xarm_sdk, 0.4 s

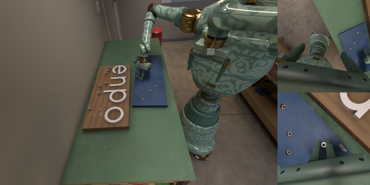R 285 -433 41, 38 8 -92, 17 -99 -1, 15. L 348 -16 333, 0 0 -100, 0 -100 0, 110. Base. Camera 842 97 698, -48 -49 -73, -66 75 -6
right.set_servo_cartesian([284.8, -433.1, 41.0, -179.3, -23.0, 9.4])
right.set_gripper_position(114)
left.set_servo_cartesian([347.8, -16.1, 333.3, 180.0, 0.0, 0.0])
left.set_gripper_position(850)
base.move(0.0, 0.0, 0.0)

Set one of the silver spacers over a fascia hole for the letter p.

right.set_servo_cartesian([285.5, -434.1, 38.6, -179.4, -22.5, 9.4])
right.set_gripper_position(246)
left.set_servo_cartesian([348.0, -16.5, 333.3, 180.0, 0.0, 0.0])
base.move(0.0, -0.1, 0.0)
